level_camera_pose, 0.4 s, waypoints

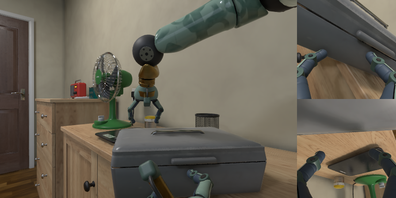R -9 56 420, -5 91 42, -99 0 -11, 49, tips 0 -30 97, 0 30 97. L 34 117 219, 2 6 100, 87 -49 2, 43, tips 0 28 97, 0 -27 97. Head -40 0. Camera 955, 0 0 100, 100 0 0
R498514355495591542401500489049t500500500i500500500 L509529305502506600587451502043t500500500i500500500 E500500

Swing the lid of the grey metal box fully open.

R498517355495591542401500489050 L509530306502507600587450501044
